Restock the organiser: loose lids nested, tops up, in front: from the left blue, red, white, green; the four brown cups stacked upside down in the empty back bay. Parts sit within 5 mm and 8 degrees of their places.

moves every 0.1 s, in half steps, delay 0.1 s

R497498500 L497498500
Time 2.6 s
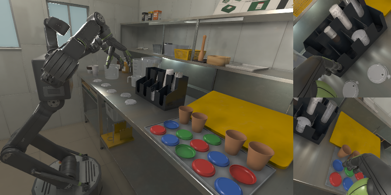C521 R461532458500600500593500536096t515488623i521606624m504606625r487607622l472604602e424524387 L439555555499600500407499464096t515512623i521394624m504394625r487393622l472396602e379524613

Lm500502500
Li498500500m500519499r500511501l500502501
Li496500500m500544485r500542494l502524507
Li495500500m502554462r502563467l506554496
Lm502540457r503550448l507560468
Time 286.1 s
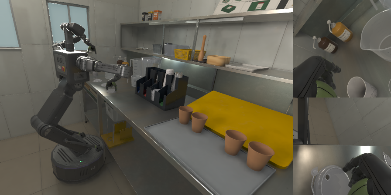C521 R419621614504598517403499524052t515502624i515595626m506544574r490540566l479539560e462558533 L331552747488599513428501430069t515512623i515399625m506457574r491459566l479461559e259536689

Rr500500497
Rt500506501m500500497l500500497
Ri500496500m500500497r500500497
Rm500500497r500500497l501500498
Rt501506500m500500497l500501498
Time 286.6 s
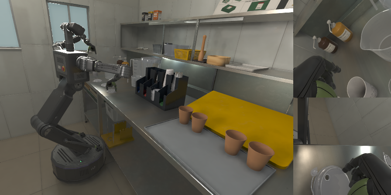C521 R419621614504598517403500524051t515502625i515592626m506544570r490540563l479539557e462558533 L331552747488599513428501430069t515512623i515399625m506457574r491459566l479461559e259536689

hold
R500500497i501495500m500500498r499501498l500501498
hold
hold
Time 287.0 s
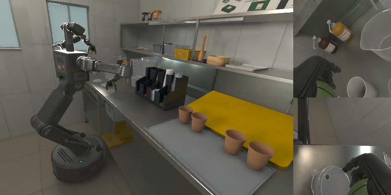C521 R419621614504598517403500524051t515503624i515593625m506544567r490541559l479540554e462558533 L331552747488599513428501430069t515512623i515399625m506457574r491459566l479461559e259536689

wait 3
R500496497
R500494497
R500490497
R501486498
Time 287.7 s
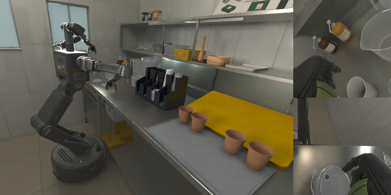C521 R419620614504599517403499524051t515503624i515593625m506544566r490541559l478540554e462558532 L331552747488599513428501430069t515512623i515399625m506457574r491459566l479461559e259536689

R501480498
R502470497501502498500
R510448498501510498500
R520428501500520500500
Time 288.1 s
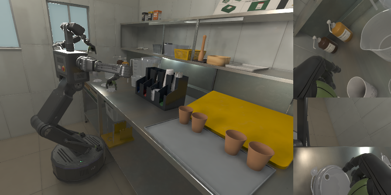C521 R420615614504598517403500526051t515503624i515593625m506544566r490541559l478540554e461556530 L331552747488599513428501430069t515512623i515399625m506457574r491459566l479461559e259536689

R537416502500528500500
R554416502500534500500
R573424502500538500500
R587432500500540500500
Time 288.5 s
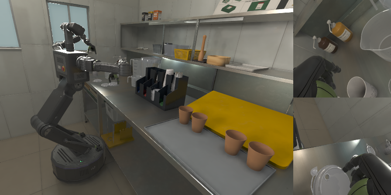C521 R429597615508598516411499546051t515503624i515593625m506544566r490541559l478540553e459551523 L331552747489599513428501430069t515512623i515399625m506457574r491459566l479461559e259536689

R594444498500540500500
R599452495500540500500
R602458487498538499500
R602464482498538499500
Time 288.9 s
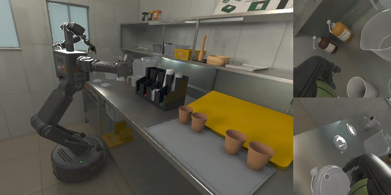C521 R450586614511598513429498570051t515503624i515593625m506544566r490541559l478540553e457550518 L331552747488599513428501430069t515512623i515399625m506457574r491459566l479461559e259536689

R602468474501540498500
R602472466501540498500
R597476455500538497500
R592480448498538499500
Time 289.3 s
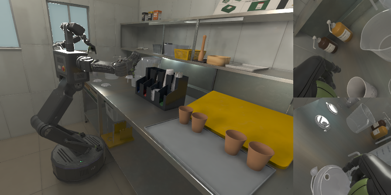C521 R470580608514599510449498586051t515503624i515593625m506544566r490541559l478540553e455549515 L331552747488599513428501430069t515512623i515399625m506457574r491459566l479461559e259536689

R589482440500538500500
R587484433501538498500
R582488427500540497500
R577490423498540499500
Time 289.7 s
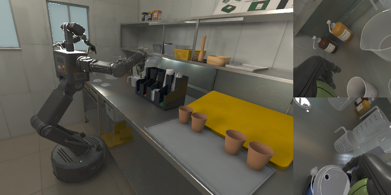C521 R489576595516599506475498597051t515503624i515593625m506544566r490541559l478540553e452550509 L331552746488599513428501430069t515512623i515399625m506457574r491459566l479461559e259536689

R573492418500538500500
R570492415500536500500
R570494413498534499500
R567498416498528499500
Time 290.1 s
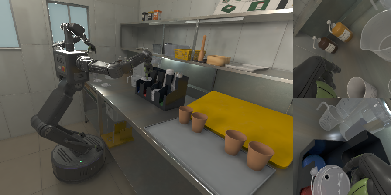C521 R507575575516599501506498600051t515503624i515593625m506544566r490541559l478540553e447550503 L331552746488599513428501430069t515512623i515399625m506457574r491459566l479461559e259536689

R568500424498518499500
R568502437498510499500
R557502458
R539500477
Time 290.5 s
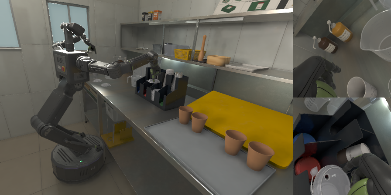C521 R522576559516599498519499598051t515503624i515593625m506544566r490541559l478540553e449550505 L331552746488599513428501430069t515512623i515399625m506457574r491459566l479461559e259536689

R517498491t500505500i500494501r500501500
R504498498501500498500
hold
hold
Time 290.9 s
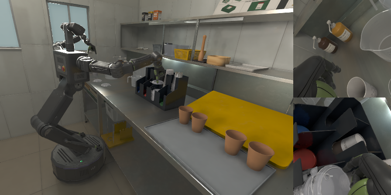C521 R526576557517599498519499598051t515503624i515593625m506544566r490541559l479540553e450550507 L332552746488599513428501430069t515512623i515399625m506457574r491459566l479461559e259536689

hold
hold
R497496500
R496494502
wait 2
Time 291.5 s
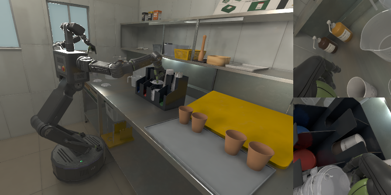C521 R526576558517599498519499598051t515502624i515592625m506544566r490542559l479540553e450550507 L332552746488598513428501430069t515512623i515399625m506457574r491459566l479461559e259536689

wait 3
R502502501
R506506502498502499500
R512516504
R512526504497504500500
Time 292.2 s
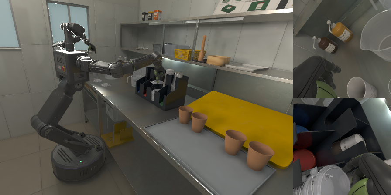C521 R526577558517598498519499598051t515502624i515592625m506544566r490542559l479540553e451550507 L332552746488598513428501430069t515512623i515399625m506457574r491459566l479461559e259536689

R507540503
R502548501
R498548499
R498540499
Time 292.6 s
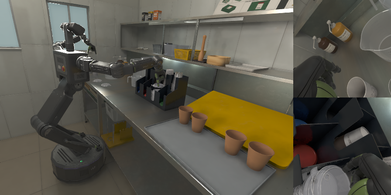C521 R529585559517598496521500598051t515502624i515592625m506544566r490542559l479540553e451551508 L332552746488599513428501430069t515512623i515399625m506457574r491459566l479461559e259536689

R498532499
R497526500
R497516500
R497508500
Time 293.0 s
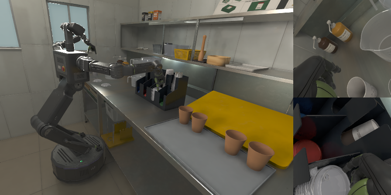C521 R529594559517598496521500598051t515502624i515592625m506544566r490542559l479540553e450552507 L332552746488599513428501430069t515512623i515399625m506457574r491459566l479461559e259536689

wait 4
R498496499t500502500i500498500
Rt500499500i500501500
Rt500498500i500502500
R497496500t500496500i500504500
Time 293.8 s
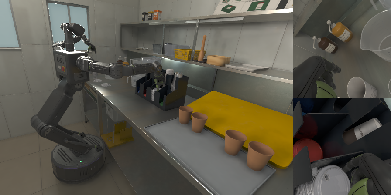C521 R529594559517598496521500598053t515501624i515594625m506544566r490542559l479540553e450552507 L332552746488599513428501430069t515512623i515399625m506457574r491459566l479461559e259536689

Rt500492500i500507500m500500502r500500502l500500502
Rt500494500i500504500m500500505r500498503l500500503
Rm500500506r500498504l500500503
R498498499502500501500m500500505
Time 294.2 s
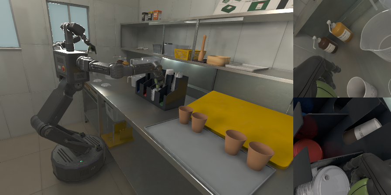C521 R529594559517598496521500598063t515494624i515600625m506543570r490540561l478540556e450552507 L332552746488599513428501430069t515512623i515399625m506457574r491459566l479461559e259536689

R498494499t500503500i500498500m500500503r500500504l501499503
R498486499t500508501i500494501m500500501r500501501l501499502
R498468499501500498500t500502500i500499500m500500501r500501502l501499502
R497444498t500505501i500495501m500500499r500501500l500499500
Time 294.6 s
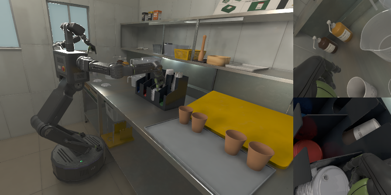C521 R529593559517599497521500598058t515497624i515597626m506543574r490540565l479539559e450551507 L332552746488598513428501430069t515512623i515399625m506457574r491459566l479461559e259536689

R484430495t500501500i499500500m500500501r500500501l500500501
R462432490500498500500t500506501i500495501m500500499r500500499l500500499
R437448496500496500500m500500497r500500497l501500497
R416474515500492500500l501500497
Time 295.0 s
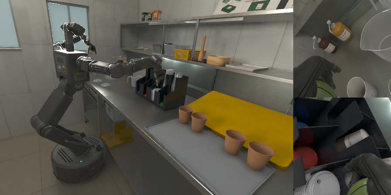C521 R525581558517599498520499598053t515501625i515594626m506543574r490540565l479539559e449550505 L332552746488598513428501430069t515512623i515399625m506457574r491459566l479461559e259536689

R408496539500490500500t500501500i500499500m500500497r500500497l501500497
R408508560500490500500m500500497r500500497l500501498
R414510575500488500500m500500497
R418512580502488501500t500494499i500504499m500500503r500500503l500500503
